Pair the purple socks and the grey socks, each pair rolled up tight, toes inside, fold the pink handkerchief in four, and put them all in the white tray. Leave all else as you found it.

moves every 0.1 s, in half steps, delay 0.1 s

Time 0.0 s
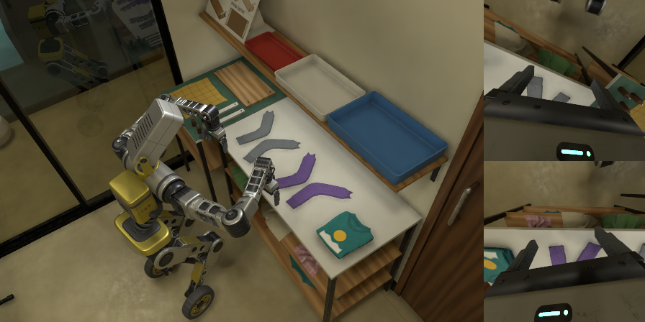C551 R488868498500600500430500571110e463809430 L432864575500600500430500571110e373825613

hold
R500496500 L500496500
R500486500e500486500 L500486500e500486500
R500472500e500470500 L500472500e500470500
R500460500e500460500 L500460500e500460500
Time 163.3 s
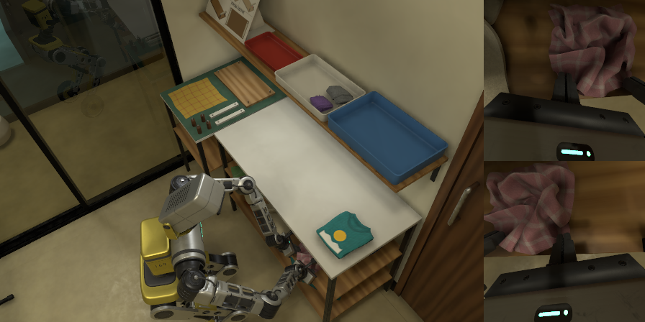C551 R536969455546581537563500422002e484881384 L522969485555582517529500404002e464875520

R496490495 L495486498500506500500
R491470493 L488470496500512500500e505472522
R486456488500502500500 L477458492500514500500e506460526
R474452478 L461454484500510500500
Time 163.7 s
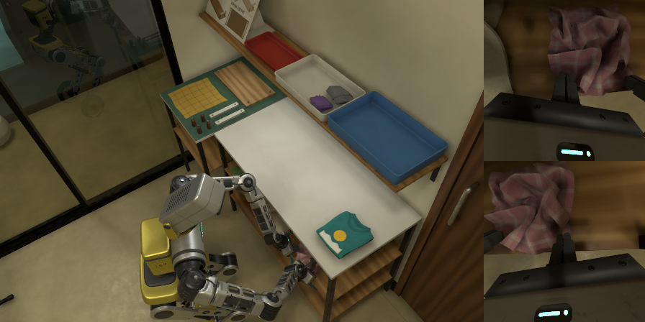C551 R535965454545582536563500422002e485878379 L520965485556582513523500403002e465869525

R461456469 L448456474500506500500
R455456465 L439456469
R450454464499500503500 L434454467499500503500e504476505
R451446466497500503500 L439446469500500504500e507468501
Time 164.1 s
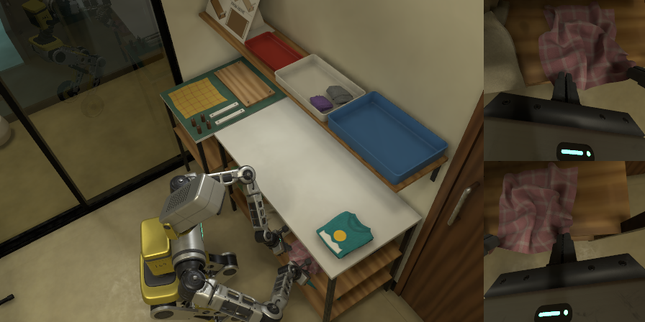C551 R526955446545582535562500422002e484872366 L508954479556582511519500402002e465863528

R453440470496500506500 L446438470499500507500e507462501
R454438474495500509500 L452436472499500509500e507458501
R460438476493498509500 L460440476499500509500
R471452482494498507500 L471454482499500509500
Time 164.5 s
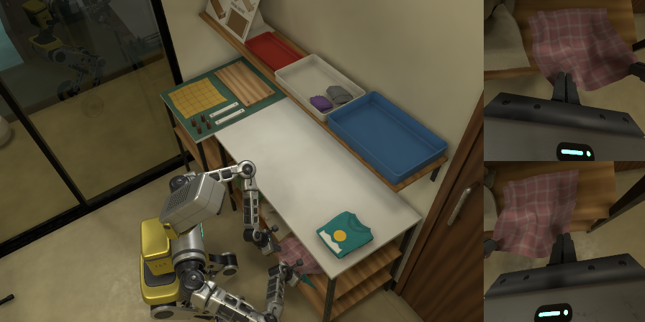C551 R515941440541585533562500422002e482863356 L496941472552585510519500402002e467855528

R481470491 L482470488
R491486495499500503500 L491486493499500503500
hold
hold
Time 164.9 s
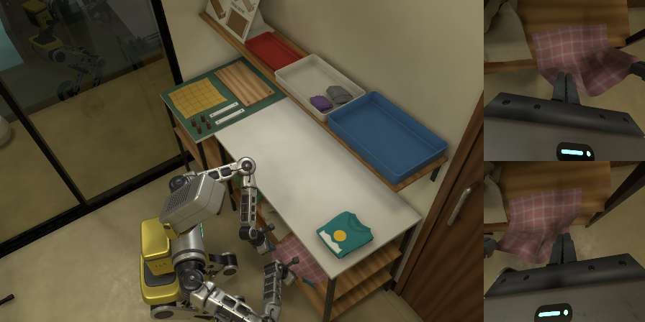C551 R512935438538587531563501422002e482860354 L493935470549587509519500402002e467852528

L502500499
hold
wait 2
R500498500 L500498500
R500490500e501490502 L500490500e501488497
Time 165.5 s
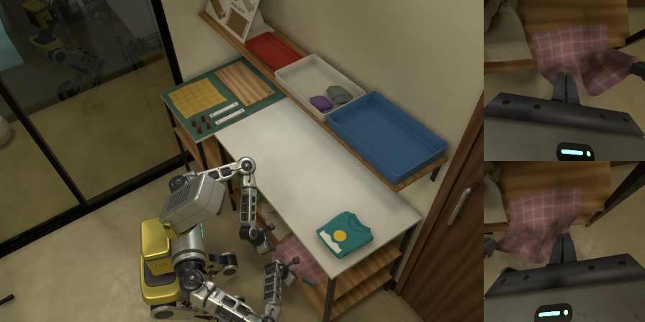C551 R512935438538587531563501422002e482860354 L493935470549587509519500402002e467852528

R500480500e501480502 L500478500e501476497
R500470500e501470502 L500470500e500468500
R500460500e501462502 L498462501e500464500
R500452500e500458500 L500452500e499458503
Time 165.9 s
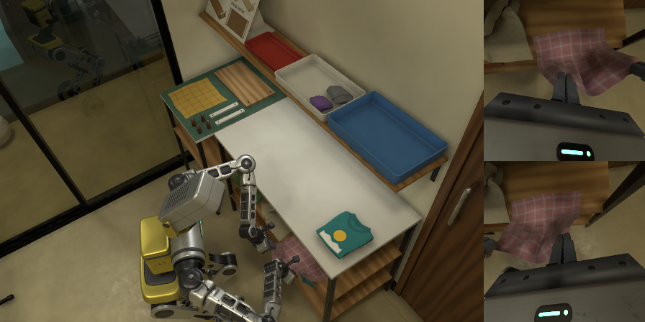C551 R512930438538587531563501422002e482853354 L493929470549587509519500402002e467845528

R500454500e500458500 L500454500e501458502
R500462500e501464502 L500464500e500462500
R498468501e501468502 L500470500e500468500
R498468501e501468502 L500468500e500468500
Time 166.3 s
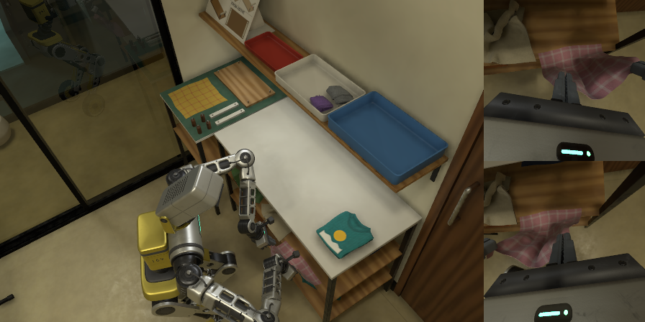C551 R512920438538587531562500422002e482845354 L493920470549587509519500402002e467837529

R500468500e500468500 L501466502e500466500
R500470500e500470500 L501468502e500468500
R500472500e500472500 L500472500e500472500
R500472500e500472500 L500472500e500474500
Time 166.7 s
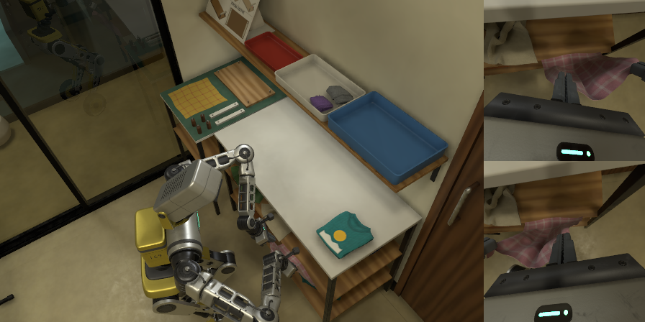C551 R512913438538587531563501422002e482838354 L493913470549587509519500402002e467830529

R500474500e498472501 L500474500e499474498
R500464500e500464500 L500464500e499464498
R500464500e501464502 L500464500e501464497
R499470498e501470502 L499470498e499470498
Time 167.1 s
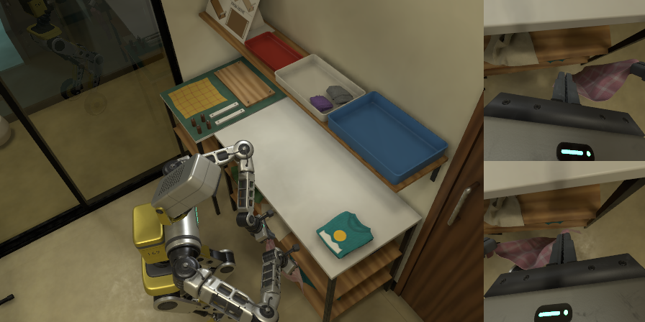C551 R512906438539587532563501422002e482831354 L493905470549587509519500402002e467822529

R500470500e500470500 L500470500e500472500
R500470500e500470500 L500470500e500470500
R500472500e501472502 L500472500e499472498
R500472500e500472500 L500470500e499470498
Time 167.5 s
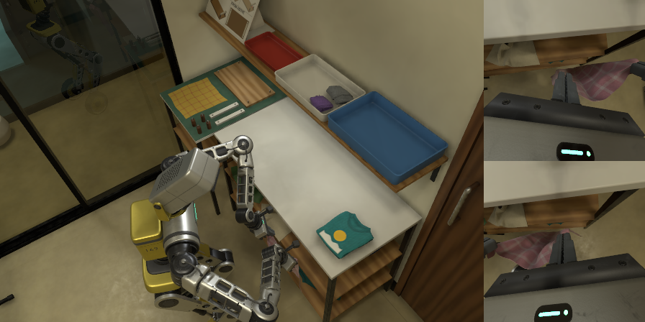C551 R512899438538587531563501422002e482824354 L493899470549587509519500402002e467816529

R500470500e500470500 L500470500e500470500
R500468500e500470500 L500470500e500470500
R500470500e500472500 L500472500e499472498
R500472500e501472502 L500470500e499470498
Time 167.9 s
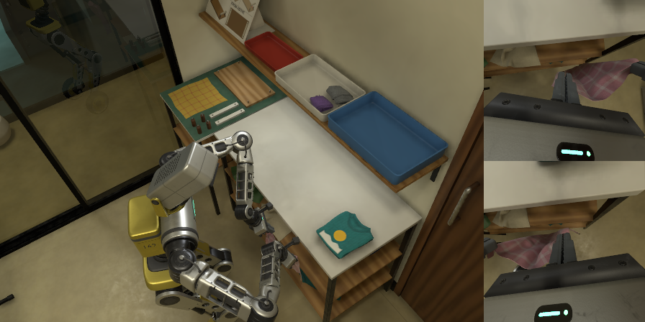C551 R512892438538587531563501422002e482817354 L493892470549587509519500402002e467809529

R500472500e501472502 L500472500e497472499
R500468500e501468502 L500468500e497468499
R500468500e501468502 L500468500e499466498
R500474500e501472502 L500474500e499472498
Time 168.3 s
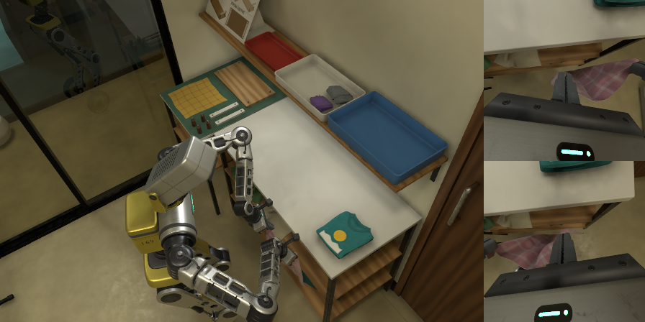C551 R512886438538587531563500422002e482810354 L493885470549587509519500402002e467802528

R500484500e500480504 L500484500e501482497
hold
R502500499 L500500500
hold
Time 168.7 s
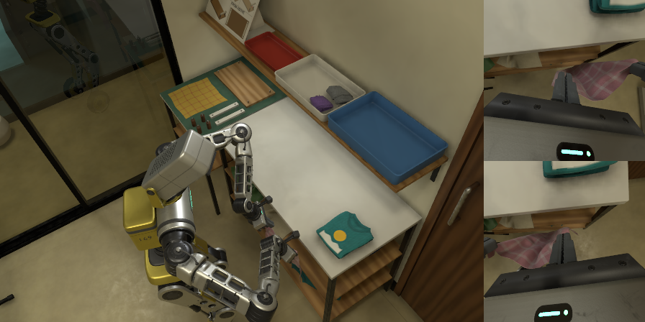C551 R512883438538587531563501422002e482808354 L493883470549587509519500402002e467800528

hold
hold
hold
L500500500
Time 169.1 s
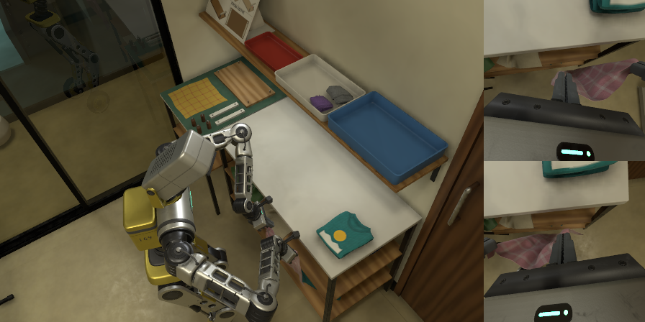C551 R512883438538587531563501422002e482808354 L493883470549587509519500402002e467800528

hold
R499498507 L499498507
R495494519 L493494520
R490490539 L489490541
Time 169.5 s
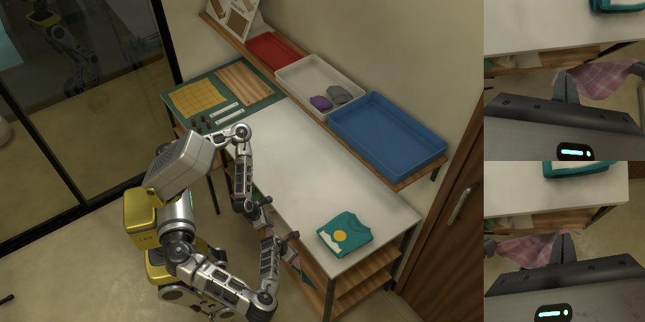C551 R512883439538587531563501422002e483808356 L492882471549587509519500402002e466799530

R485484558498500501500 L483486563501500502500
R481480573 L478482578e462470570
R479478580 L477480585e450464577
R480478582498500501500 L476478588499500503500e436470581
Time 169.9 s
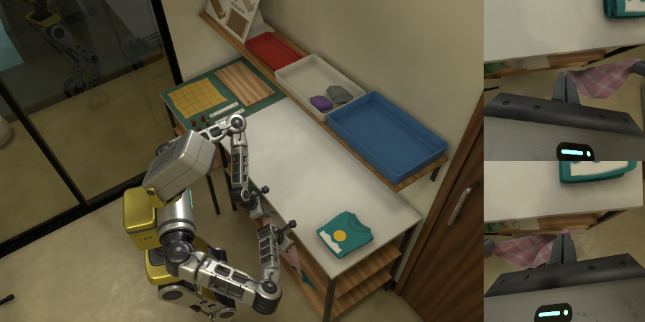C551 R508879452538587531563500422002e488809369 L489879486548587509519500402002e458793545

R480478582 L474480589e416494589
R478476583 L474480589e397514591
R477478581 L474480589e385518583
R479478580 L477478585501500502500e381508569
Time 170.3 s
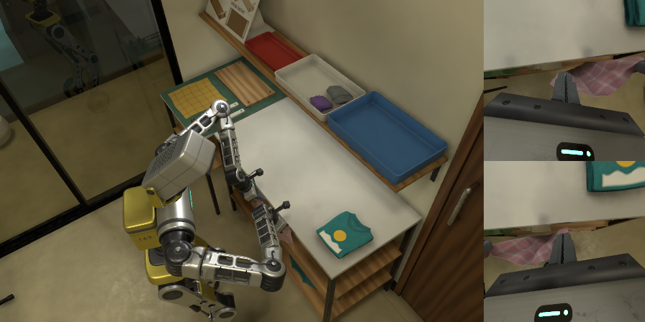C551 R504874471538588530563500422002e492809387 L483874506547588509519500402002e435794565

R482478577498500501500 L478480583e385506552
R485482563 L481484569e402506534
R488488544 L486488549
R495492524 L492494527
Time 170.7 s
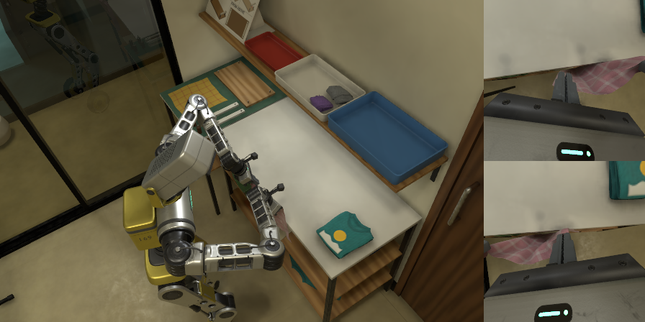C551 R500870486537588529562499422002e491808401 L478870522547588509519500402002e414795573

R499496509 L498498510
hold
hold
hold
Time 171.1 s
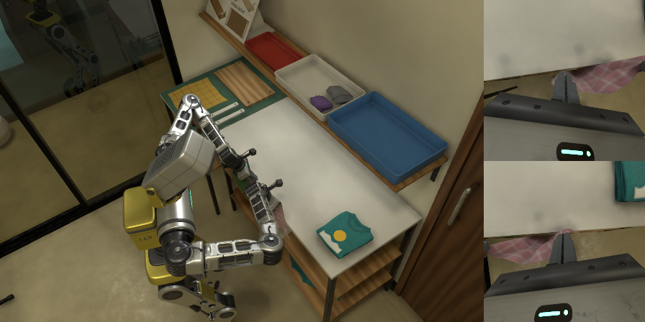C551 R499869488537588529562499422002e491808402 L478870524546588509518500402002e412795574

L499500503
R502500495 L498500505
R505500491 L495500509
R507500491 L493500509
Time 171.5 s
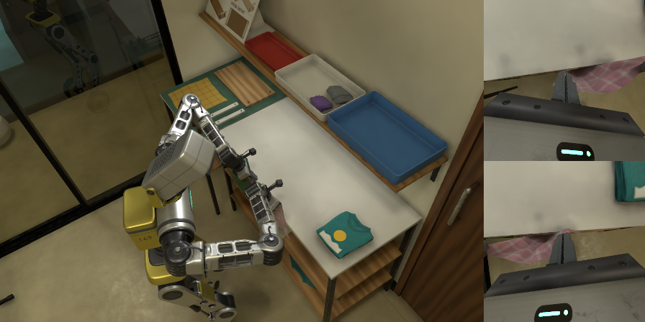C551 R500869487537588529562499422002e491808401 L477870525546588509519500402002e411795574

R507500491 L493500509
R507500491 L495500509
R506500489 L495500509
R504500490 L493500509
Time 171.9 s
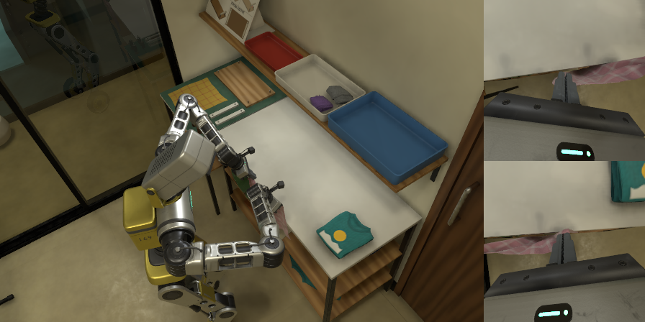C551 R501869485537588529563499422002e492807399 L476870527547588509519500402002e407795575

R505500491 L493500509
R505500491 L496500510
R507500491 L494500511
R508500488 L494500511
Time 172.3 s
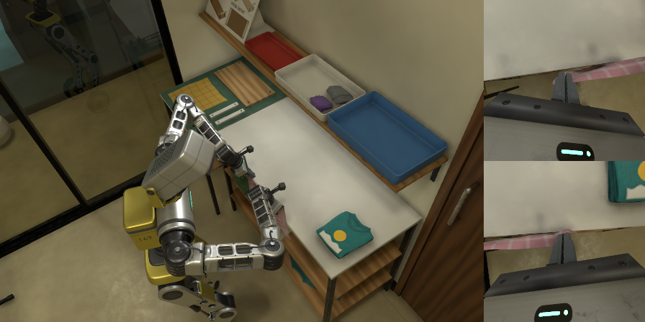C551 R502869483537588530563500422002e492807397 L475870529547588509518500402002e404796575

R500500500500500500500 L502500499
L503500497501500502490
hold
hold
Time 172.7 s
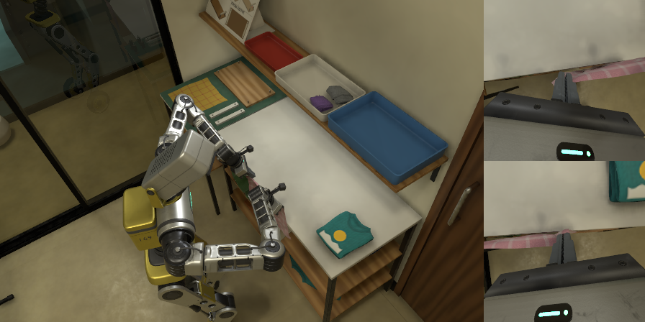C551 R502869484537588530563500422002e492807397 L475869529546588508518500402002e404796575

hold
L499502503
hold
hold
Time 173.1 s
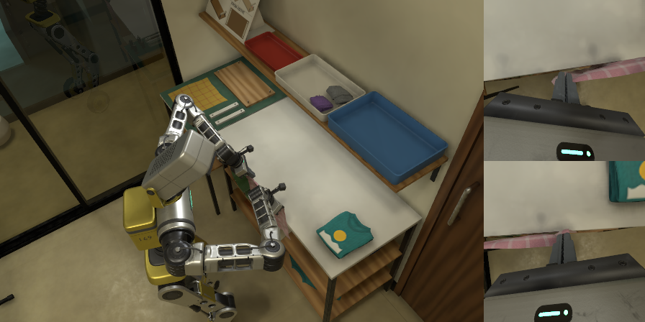C551 R502869484537588530563500422002e492807397 L475869529546588508518500402002e404796575

R504500498497502499500 B505500500
L499500503501498502500 B518500500
B533500499
B546500499
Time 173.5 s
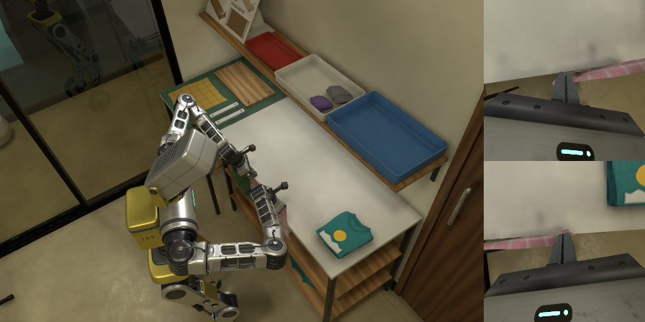C551 R509869485537588529563500422002e499807399 L482869530546588508519500402002e412796576

B553500499
B555500500
B551500500
B542500499
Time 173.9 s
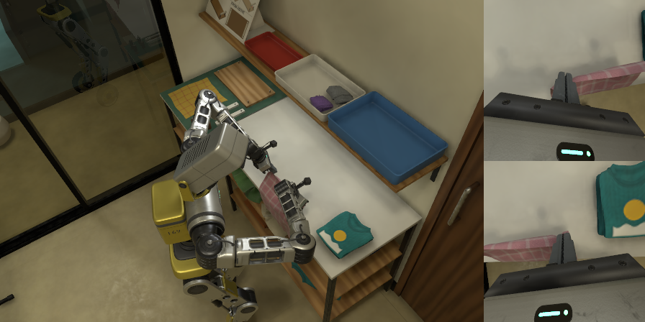C551 R533869489537588529562500422002e522807403 L506870535546588508519500402002e435796581

B529500499
B514500500
hold
hold
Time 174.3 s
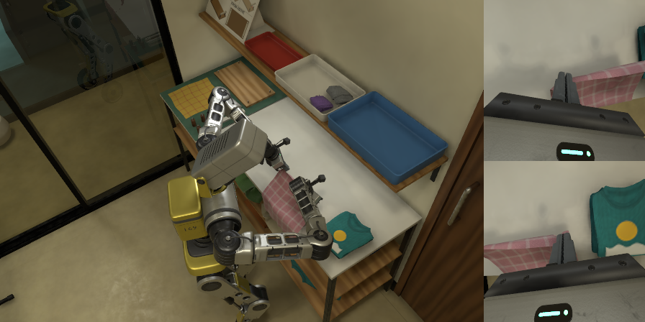C551 R541869491537588529562500422002e530807404 L514869536546588508518500402002e444796582

hold
hold
hold
hold
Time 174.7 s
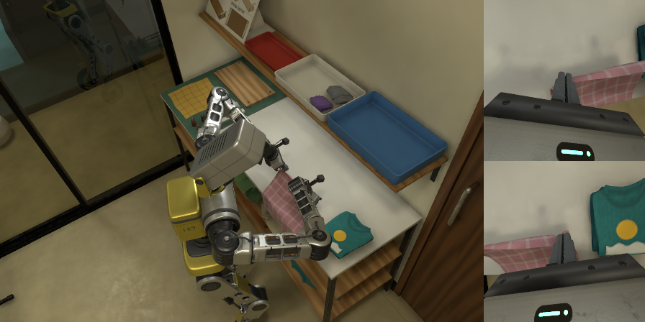C551 R540869491537588529562500422002e530807404 L513869536546588508518500402002e443796582

R500500500500500500500 L500500500500500500500
hold
hold
R513508505501500497500 L512510508501500497500
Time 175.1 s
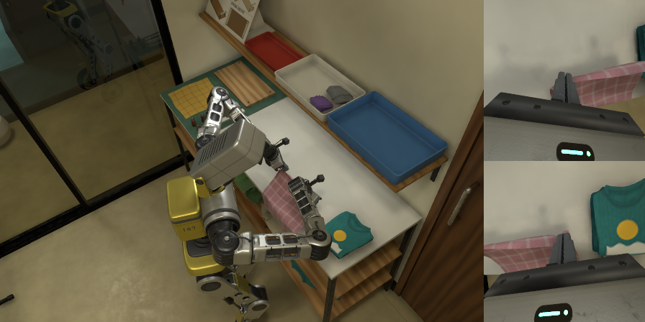C551 R540869491537588530562500422002e530807404 L514869536546588508518499402002e443796582

R528520514504500494500 L526520515502500495500
R548534528505500491500 L548532526502500490500
R563544537508500488500 L565542536503500486500
R569546541509500490500 L571544540503500486500
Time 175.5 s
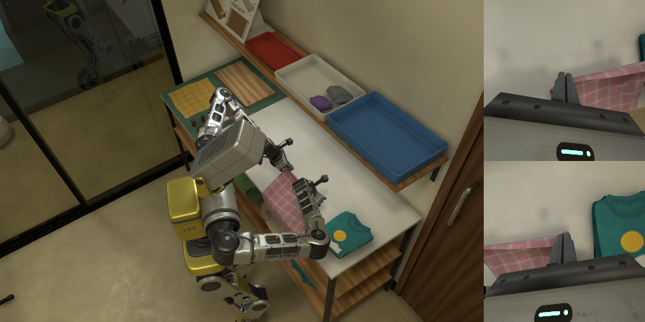C551 R550876496542585533562500422002e529812408 L523876541552585509518500402002e448797581

R570540542509500490500 L571540540504500488500
R569532541505500491500 L569532541502500490500
R566526540504500494500 L566526540501500493500
R564522538505500496500 L563522537502500495500
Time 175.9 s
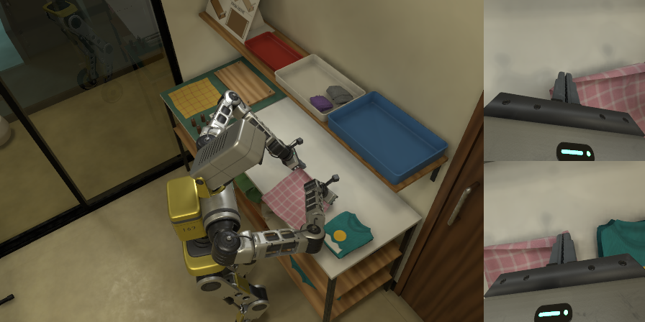C551 R565884505546581537562500422002e525817418 L538884550558581511518500402002e457801579

R554516532503500497500 L554516532500500496500
R528496516 L528498516499500498500
R496476500500500500500 L497478499501500502500
R463460479497500503500 L463460479500500504500
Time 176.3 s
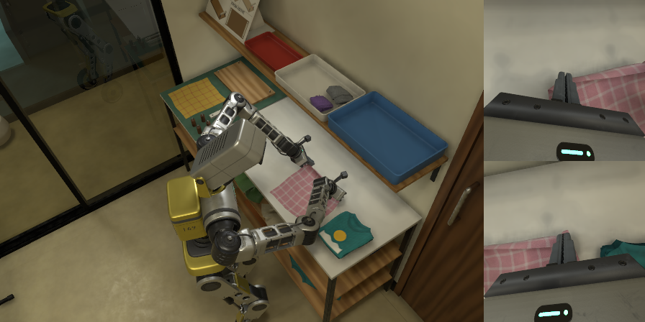C551 R571883509547580538562500422002e523817423 L545883554559580511518500402002e460801578

R436454462494500507500 L436452462499500507500
R422456452494500507500 L420456453499500509500
R416466450494500507500 L416466450498500510500
R416480450493500509500e513478458 L418480450498500512500e466492506
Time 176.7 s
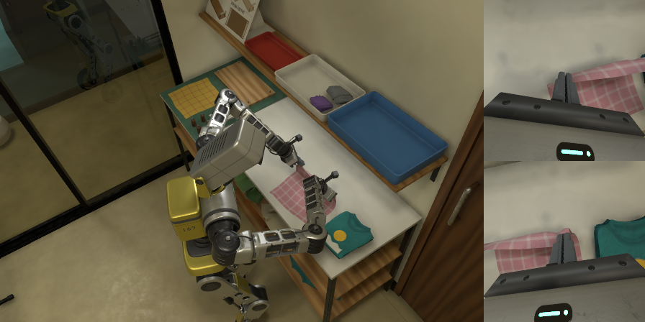C551 R555874499543583535562500422002e528812410 L528874544554583510518500402002e449798581

R422492454491500510500 L422492454498500512500e479496502
R440500464492500508500 L440500464498500510500e487498501
R460504476494500507500 L460504478499500507500
R480504489 L480504489
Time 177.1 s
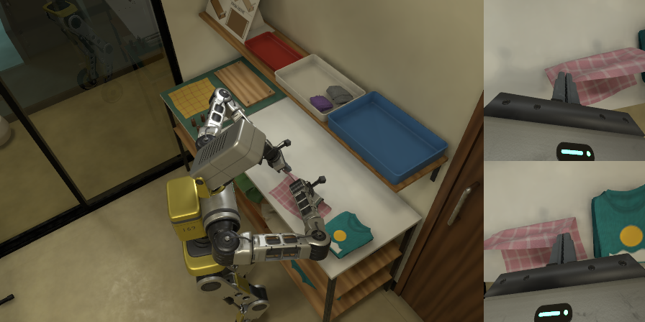C551 R542873491539587531562500422002e529809405 L515873536548587509518500402002e445797582

hold
hold
hold
hold
R500508494500496500500 L494506490499496503500
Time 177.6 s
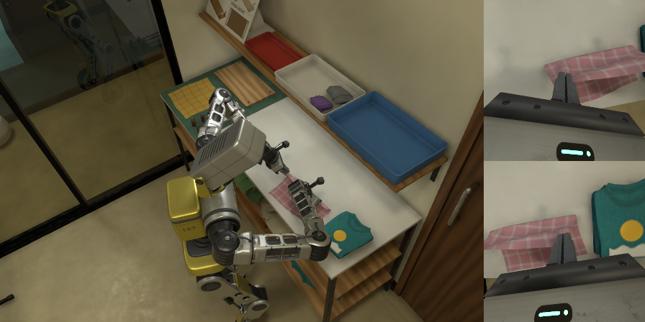C551 R541873491538587530562500422002e530809405 L514873536548587509518500402002e445797582

R497516488500490500500 L484514478499490507500
R499526481500482500500 L474526463496482512500
R496536476500478500500 L467536451495478515500
R492544471500480500500 L464544450496480512500
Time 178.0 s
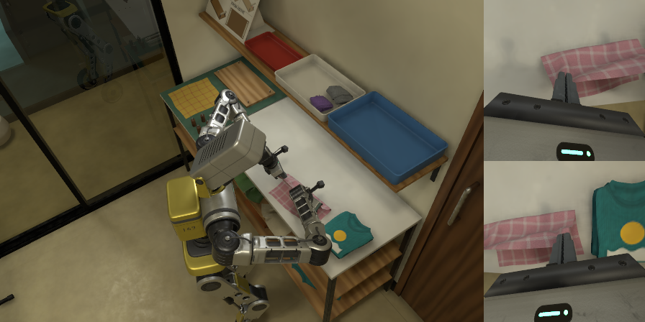C551 R540879487534588534571500430002e529811399 L509879528539591512530500405002e456800580

R487548473500484500500 L464548456498486510500
R482550477 L470550469498492505500
R481548480500498500500 L477548477e527528487
R483542485 L483542485e521522487
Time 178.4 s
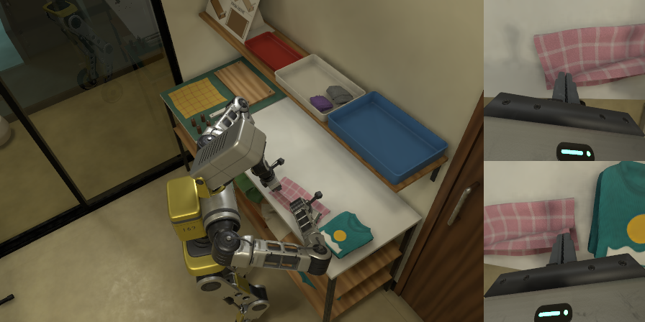C551 R537890482531587537576500435002e528817394 L502890521535593514537500407002e465808576

R488534488 L487534490
R492524492 L491522493
R496514495 L494514496
R499506498
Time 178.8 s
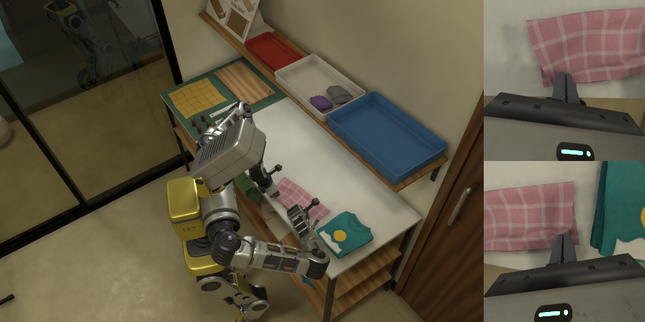C551 R535895480531587537576500435002e527820393 L500895519535593514537500407002e467811574

hold
L500500500
hold
R500500500500500500524 L500500500500500500534
hold
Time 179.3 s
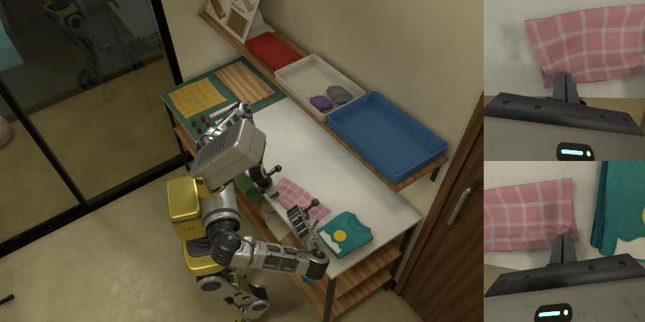C551 R535896480531587537576500435003e526820393 L500895519535593513537500407002e467811574

hold
hold
R500498500
R500492500 L500492500
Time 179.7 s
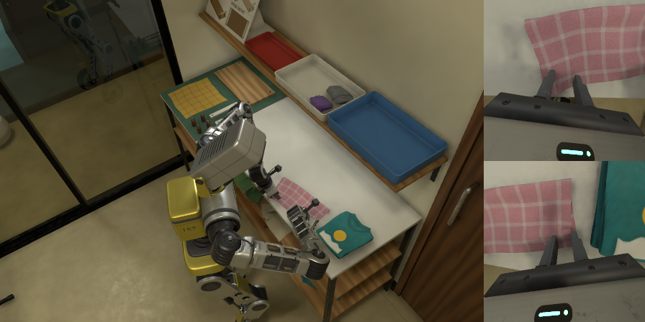C551 R535896480531587537576500435026e526820393 L500895519535593513537500407036e467811574

R497484499 L499484498
R496470495 L498472496
R497458488500502500500 L501464497
R503450471498508501500 L517460495
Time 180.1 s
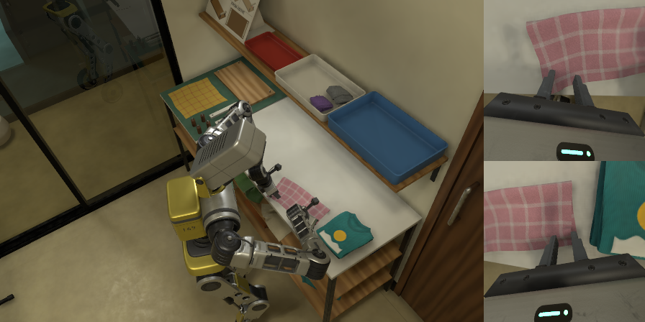C551 R534890479531587537576500435026e527817391 L500891518535593513537500407036e466809575

R509446453497514503500 L534462494
R514442436497520503500 L552468494e530474490
R516440424495526504500 L565472495
R518442419495528504500 L569474493
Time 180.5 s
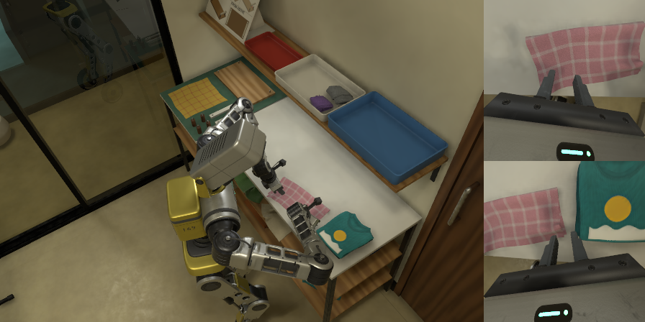C551 R536878467534589531567500426026e528808380 L509883517535593514537500407036e471804573

R520444418496526506500 L566476488
R523448415496520506500 L562482472502494499500
R528454412496514506500 L557492455502484499500
R532462411496508506500 L551504435501476497500e581516429
